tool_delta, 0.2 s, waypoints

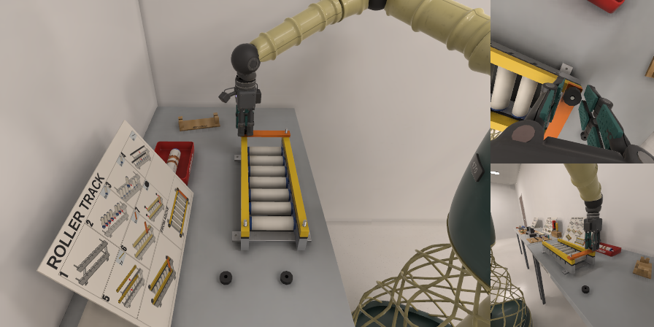R 7 549 868, 0 100 1, -15 -1 99, 37. Base. Camera 665, 1 63 77, 100 -2 0

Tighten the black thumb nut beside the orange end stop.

R501499500500500449500 B500500500
